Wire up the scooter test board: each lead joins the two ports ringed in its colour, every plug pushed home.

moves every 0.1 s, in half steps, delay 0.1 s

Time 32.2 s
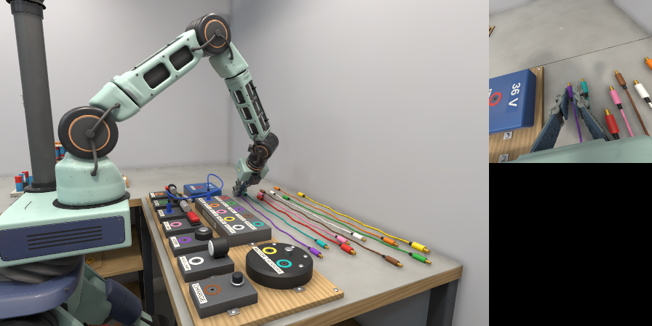C510 R495575518469570564590499544011e476455440

R504402456465508509500
R508416437445514510500
R510446427429518512500
R512462422420524509500
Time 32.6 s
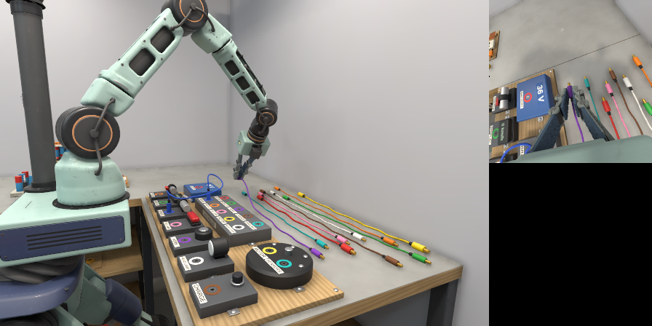C510 R495556510469582548592513537011e461443439

R511468420420526505500
R511472419419526501500
R511474420420526497500
R511474419419526491500
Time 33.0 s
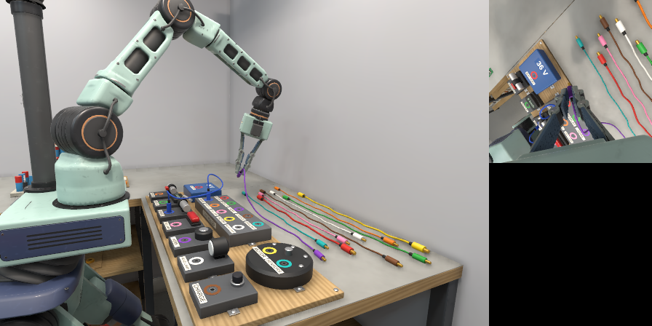C510 R498548493470595502595530506011e453444448

R508474415418524487500
R509478407420522485500
R506486401428520483500
R497522401449514487500
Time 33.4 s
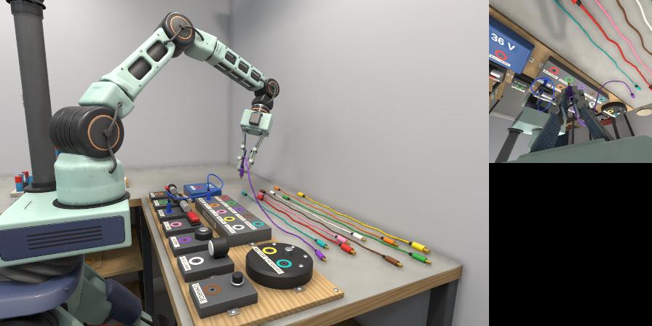C510 R500543475474585454595515474011e451452460

R490560414470506493500
R488574439487502496500
R490566467
R494540489
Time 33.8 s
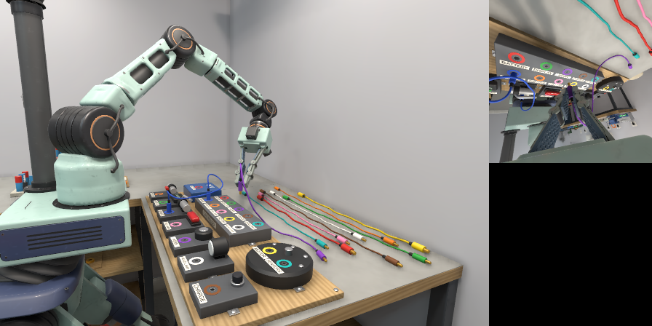C510 R499553457475572435594501465011e450458466

R498520498500500500500
hold
hold
hold
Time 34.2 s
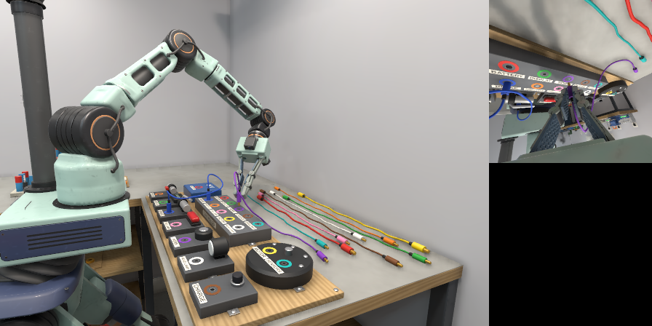C510 R498559456475572435594500465011e451460467

R500508500
R502516500
R502518500
R500514500
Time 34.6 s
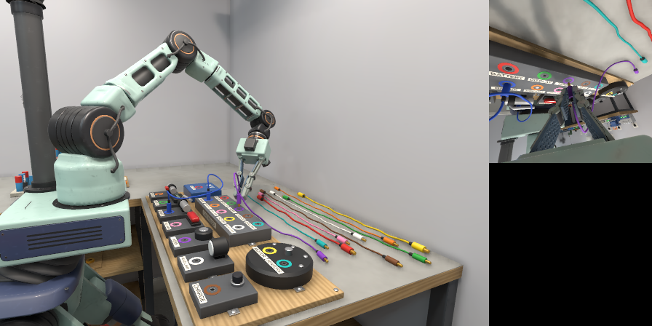C510 R498560456475572435594500465011e451461468

R500512500
R500512500
hold
R500506500
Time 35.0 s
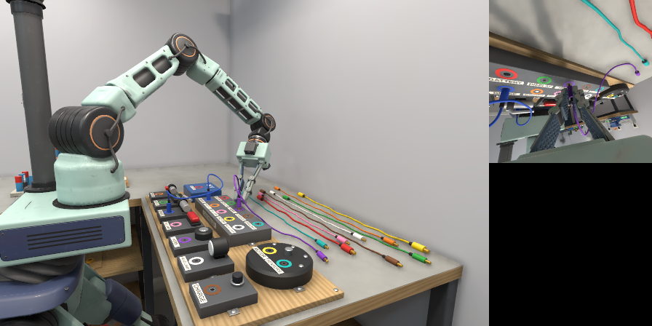C510 R498563456475571434594500465011e452462469

hold
hold
R500512500
R500520500
R500522500
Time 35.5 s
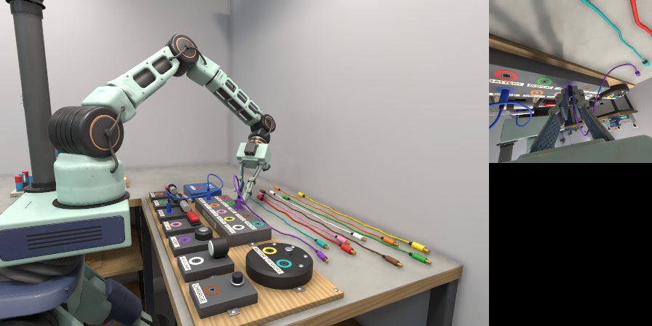C510 R498563456475571434594500465011e452463469

R500520500
R500518500
hold
hold
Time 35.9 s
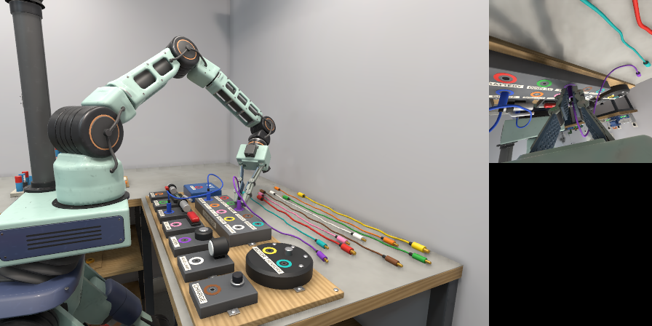C510 R498564456475571434594500465011e452464470

R500508500
R500500500
R500498500
hold
R500498500
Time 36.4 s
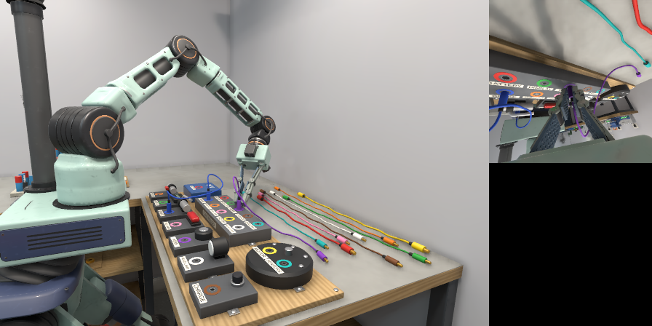C510 R498564455475572435594500465011e452463469

hold
R500498500500500500515
hold
hold
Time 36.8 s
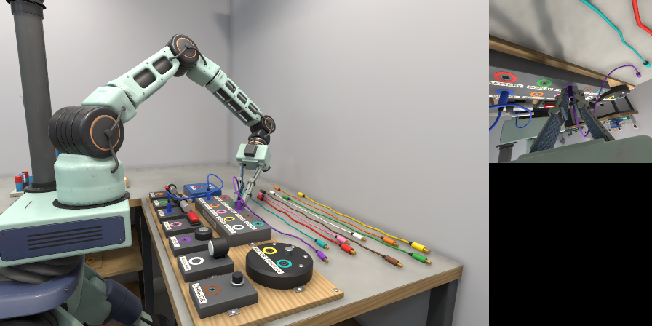C510 R498564455475572435594500465013e452463469

hold
R501498504
R507482517
R517462533
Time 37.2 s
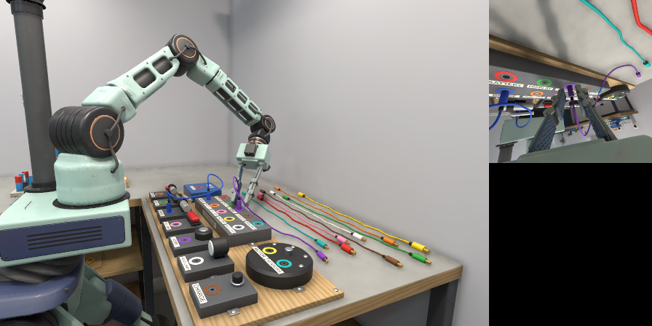C510 R498564456476572435594500465026e452463469

R533438543503494504500
R546426538504486509500
R553446498509464527500
R553476455514442542500
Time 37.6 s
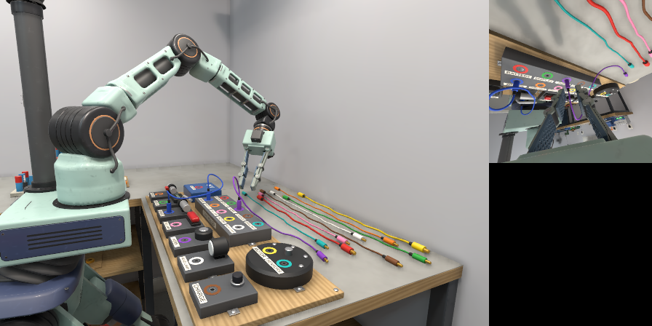C510 R505551464477572435595504470026e454463468

R544492441516432550500
R529498450514430550500
R524500455512428551500
R524500453512428553500
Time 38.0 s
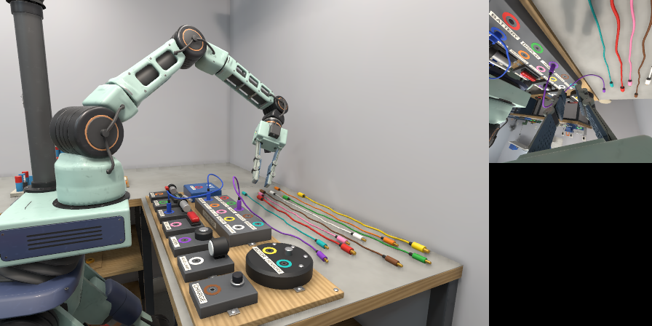C510 R514548454483572433591537517026e459458461

R526500452510430553500
R526500452508428553500
R526498452504428554500
R526498452502430555500
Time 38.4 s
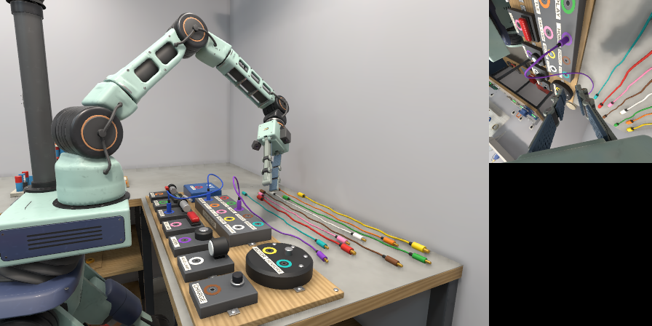C510 R519548443492572431549563560026e461452453

R527500452500430555500
R528498454500430555500
R529498452498430555500
R531498451496430556500
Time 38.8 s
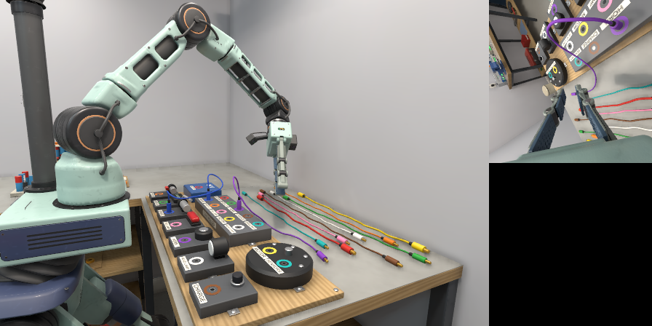C510 R525548433500571429485570570026e463449446

R532500453492432556500
R532500455490432557500
R530504454490432557500
R532508453489432557500
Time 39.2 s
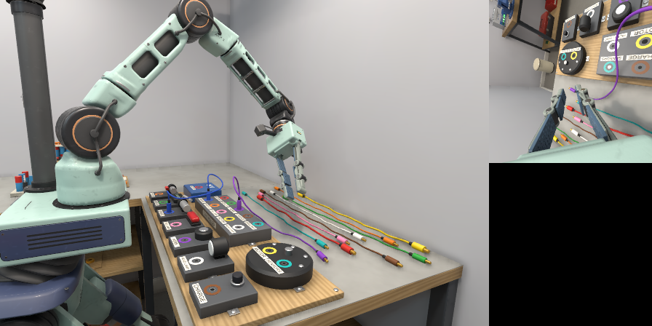C510 R532548423508569428428554543026e466447439

R533518451487434558500
R535532449484436556500
R531558447485444548500
R526580452489458537500
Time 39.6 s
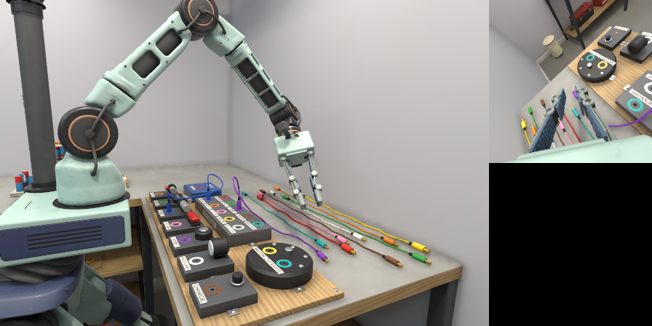C510 R540552412515566426402519496026e471447434

R514578467494476520500
R507562482
R501536496
R502518498
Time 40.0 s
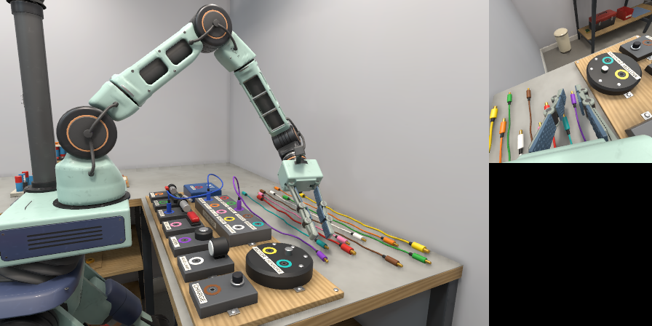C510 R544567405519564426403501476026e478455435

R500504500
hold
hold
R500500500
R500502500500500502494
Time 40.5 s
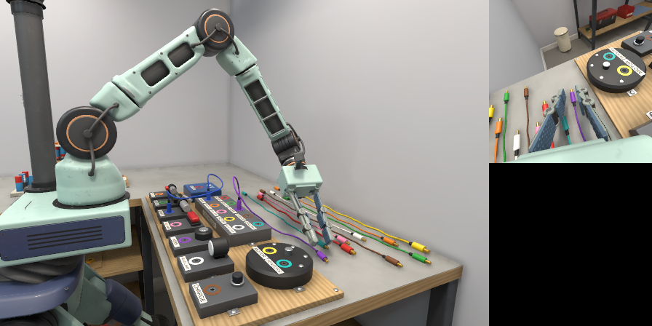C510 R544569405520565426403502476026e479456435

R500512500
R500522500
R500528502
R500528502
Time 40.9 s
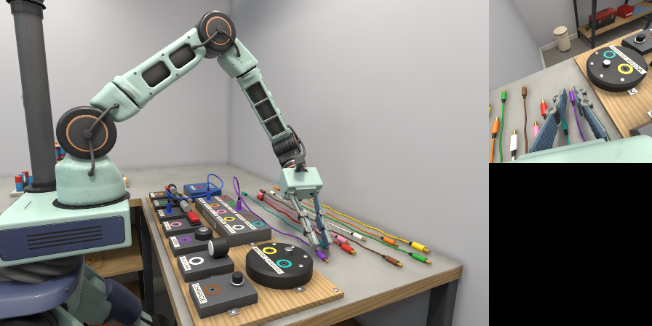C510 R544572405519565426403501476020e481457436

R500524500
R500516500
R500506500
hold
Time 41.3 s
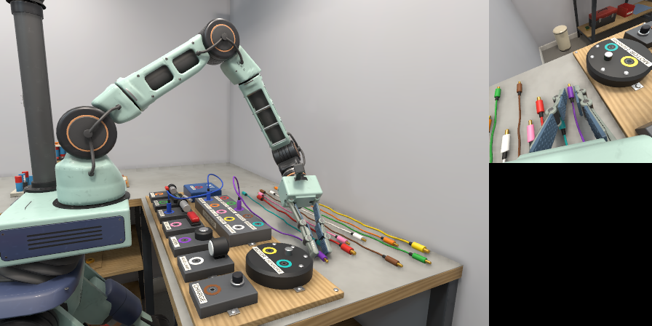C510 R544576405519565426403501476020e482461437

hold
R500504500500500500490
R500504500500500500490
R500504500502500502490
R500504500502500502486
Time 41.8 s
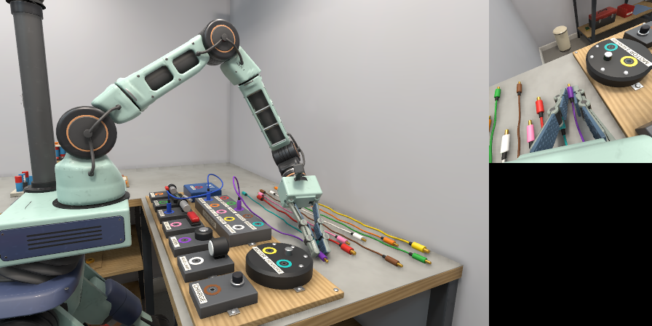C510 R544577405519564426403501476012e483461437

hold
hold
hold
hold
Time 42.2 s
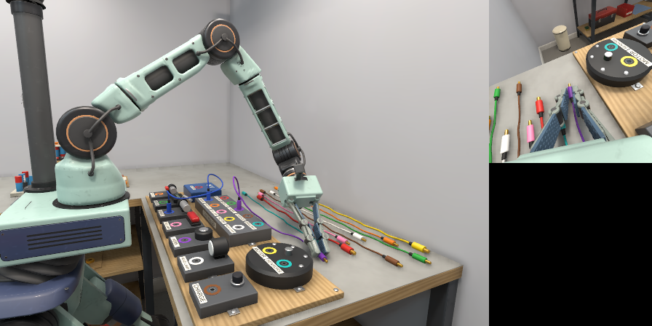C510 R544577405519565426403501476011e483461437

hold
hold
R500476500
R496446501
R473416497511500504500
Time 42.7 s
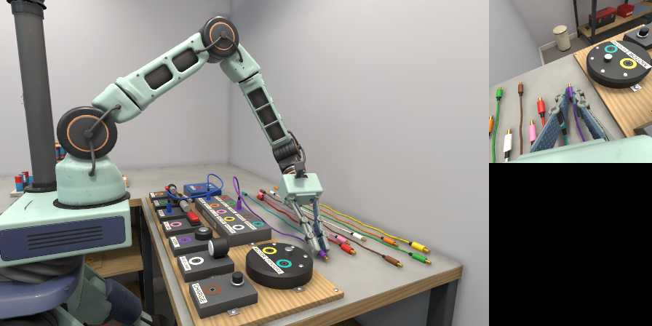C510 R544573405519565426403500476011e482460437

R448406494524500510500
R416420486544500518500
R395446481560498527500
R388462481571496529500
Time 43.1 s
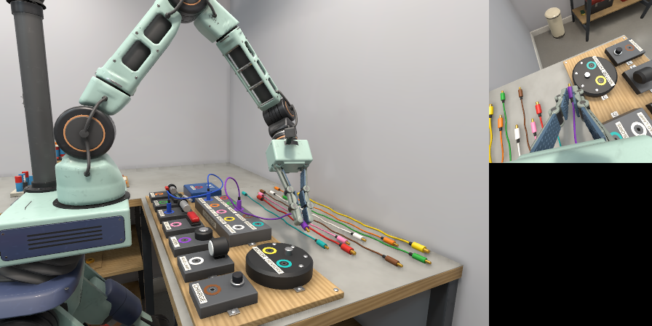C510 R530556403513582444403497474011e467440422

R393470484573496529500
R395472485575494529500
R395476485577494528500
R394476488578494526500
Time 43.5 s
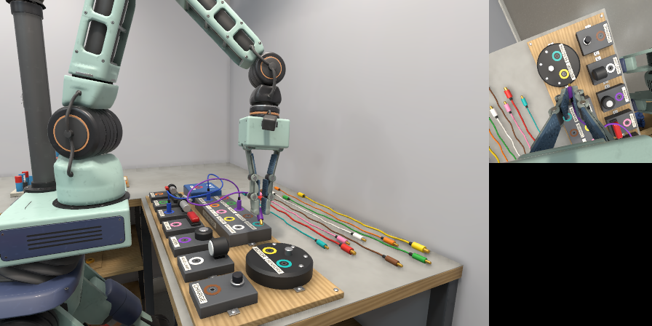C510 R507549398495600493406493467011e443426402

R392478488578494524500
R386480491573494521500
R381486496567494520500
R399518513547496513500
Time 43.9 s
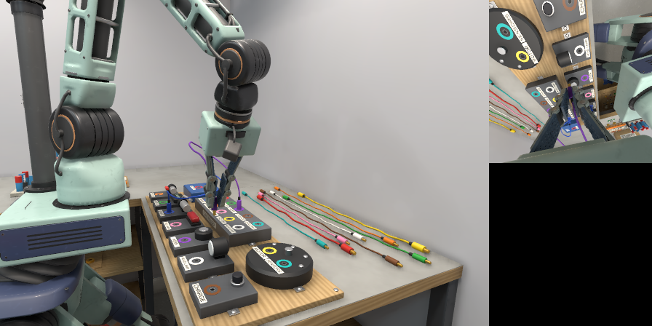C510 R483545395479587544408498460011e438426393

R428560530526498507500
R455576533
R478568523
R492544512
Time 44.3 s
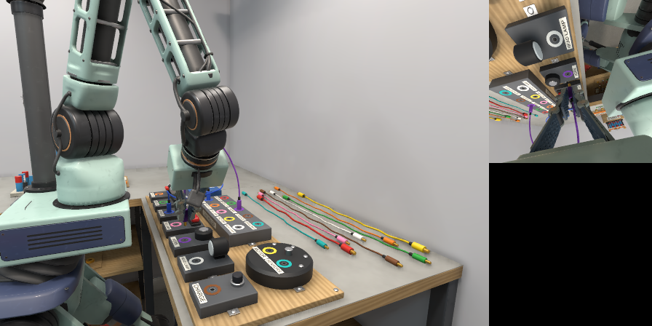C510 R469557400474577559409501459011e445429385

R499522504
R500508500500500500500
hold
hold
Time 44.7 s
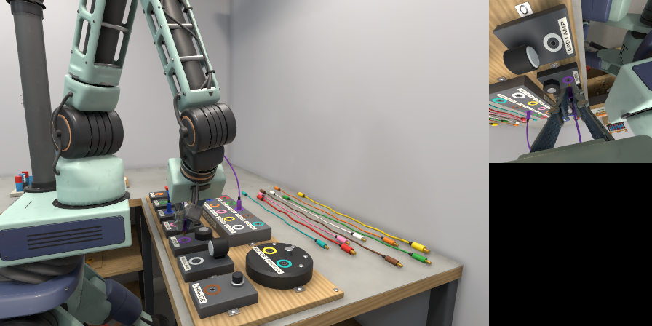C510 R469562401474577558409501459011e450431382

hold
hold
hold
R500508500
R500516500
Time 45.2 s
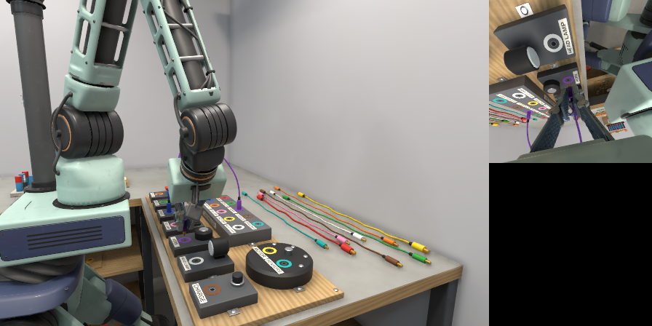C510 R469561401474577558409501459011e450431382

R500518500
R500514500
R500512500
R500512500
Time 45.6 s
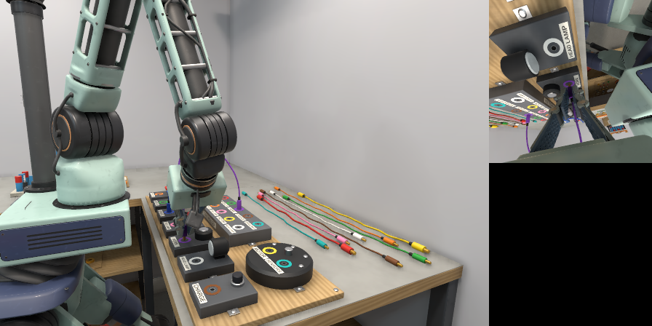C510 R469565401474577558409501459011e453433380

R500510500
hold
hold
R500514502
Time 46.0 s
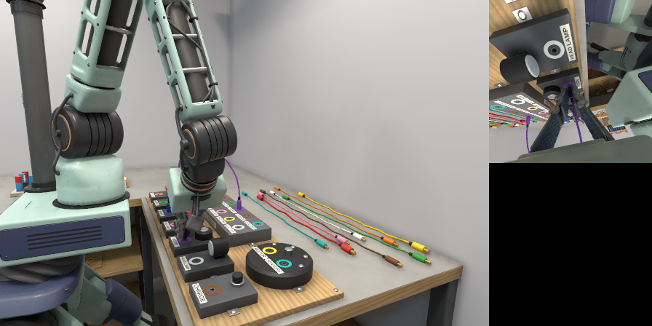C510 R469566401474577559409501459011e454434379

R500522502
R500524502
R498522502
hold
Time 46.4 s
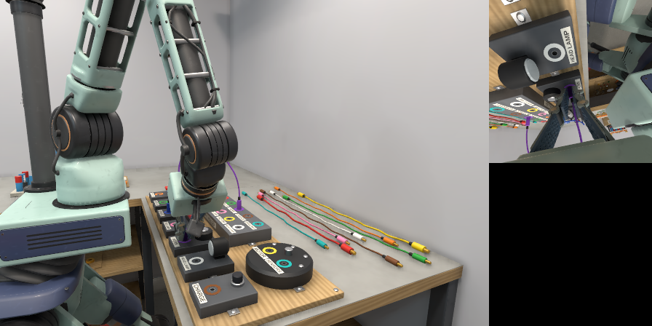C510 R469567401474576560409501459011e456435378

hold
hold
hold
hold
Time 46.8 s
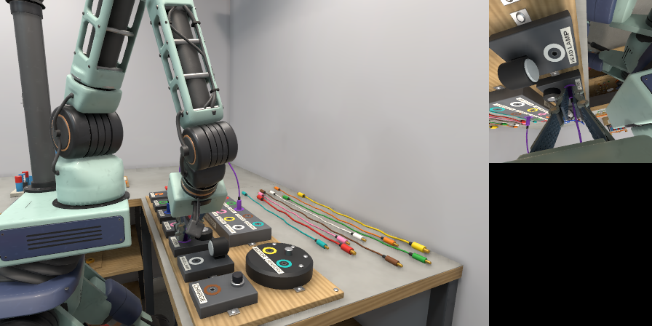C510 R469567401474576560409501459011e456435378

hold
R498508502
R498500502
R498498502
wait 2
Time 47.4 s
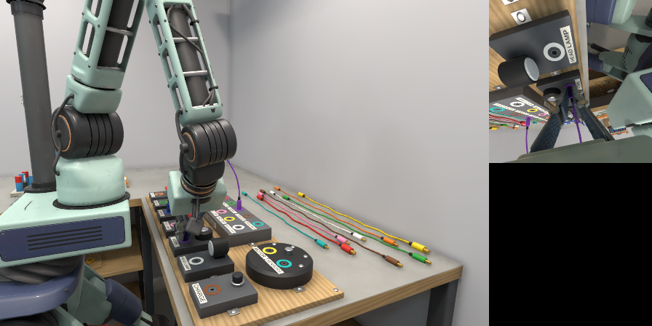C510 R469567401474577558409501459011e454434379

hold
hold
hold
R500500500500500500515
hold
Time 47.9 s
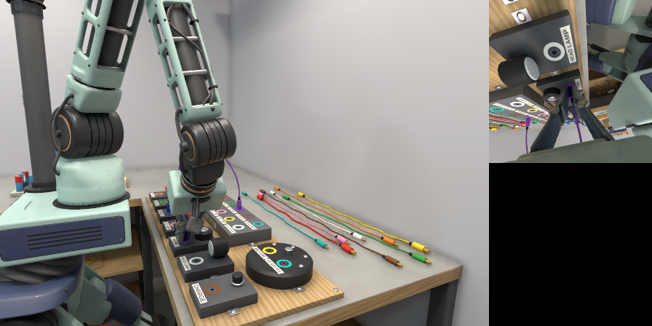C510 R469567401474577558409501459011e454434379

hold
hold
R502496498
R507480484
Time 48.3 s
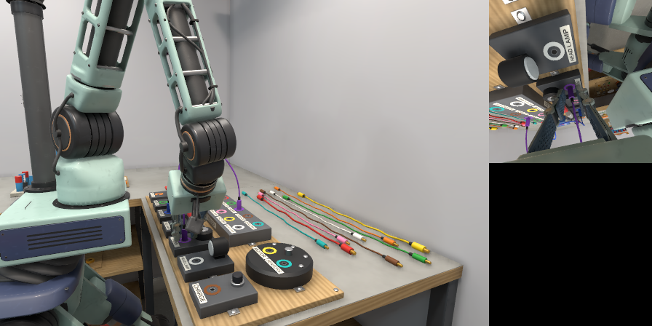C510 R469567401474577558409501459026e454434379

R518458468
R536436456498500500500
R559424456493500497500
R587438485476500490500
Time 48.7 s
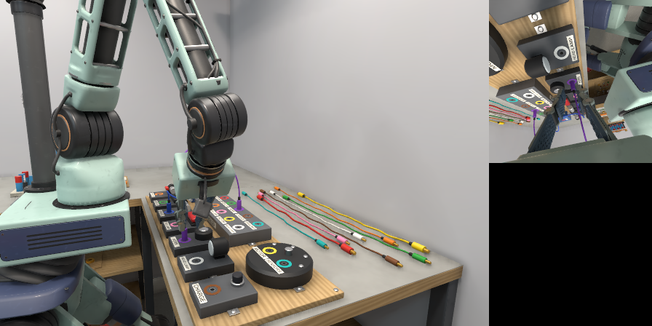C510 R475556394475578557409501459026e450431381

R612460519458500482500
R619482547438498475500
R616490553427500469500
R611492556427500467500
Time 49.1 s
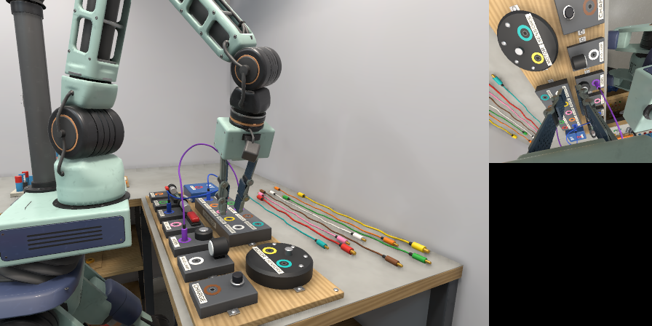C510 R497549399487596526409499458026e442426394

R607494557430500466500
R602498556433500468500
R603498558433500468500
R607504559432500466500
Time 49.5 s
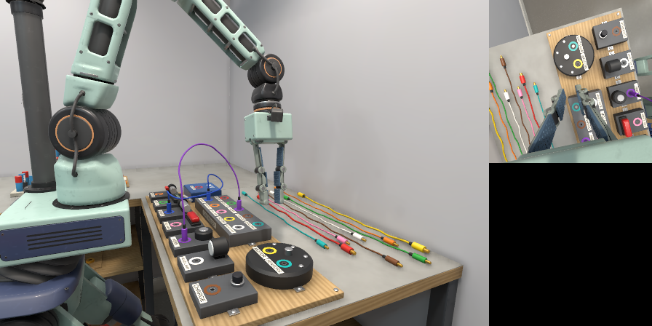C510 R519547411509596475409498460026e444427405

R614518556432500464500
R608538544439500469500
R586572524455498476500
R557590501473498485500
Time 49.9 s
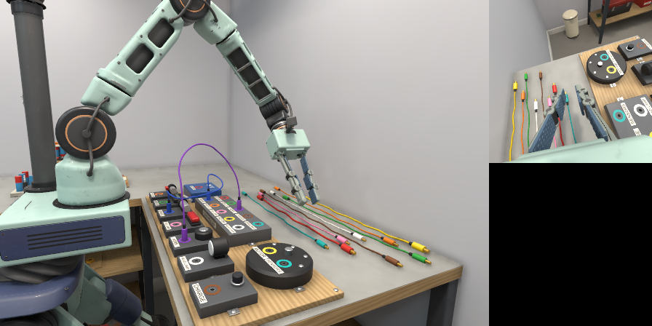C510 R542553421527572436408500461026e466441427

R526580489488498492500
R511562492
R503536495
R500516498
